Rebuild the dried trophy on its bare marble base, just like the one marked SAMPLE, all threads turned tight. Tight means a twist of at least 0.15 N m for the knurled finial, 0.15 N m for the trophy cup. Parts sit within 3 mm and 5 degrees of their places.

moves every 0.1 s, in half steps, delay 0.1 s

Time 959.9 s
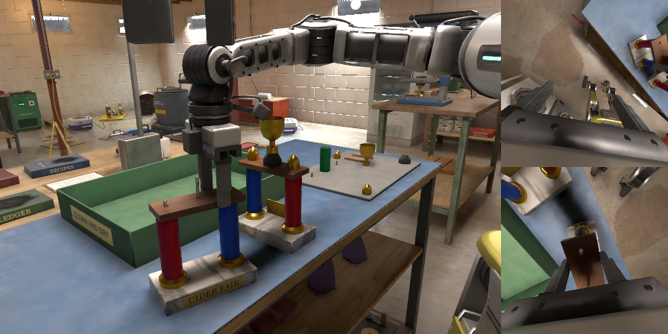C518 R478561395499600500551500414055e528498448 L485500311500600500520500598110e529472260

R500500500500500500513
hold
hold
hold
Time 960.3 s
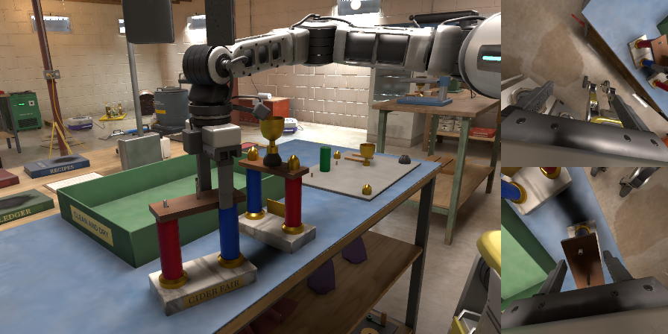C518 R478561395499600500551500414068e528498448 L485501311500600500520500598110e529472260

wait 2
R499470502
R502438504
R511414515500498500500
R524404531498496499500
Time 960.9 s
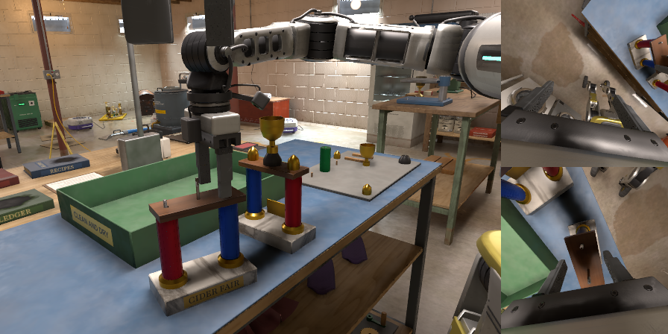C518 R479552396499600500551500414068e529493449 L485501311500600500520500598110e529472260

R537410552500494500500
R547426569500490500500
R555442579501490498500
R561454584501490498500e565480571
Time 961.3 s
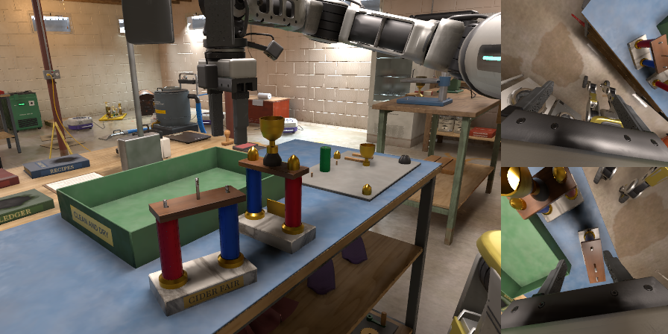C518 R487534409499600500556500417068e539486463 L485501311500600500520500598110e529472260

R565464586501488498500e572488572
R567472590499488497500e576500569
R569482591499488497500
R570494589500488500500
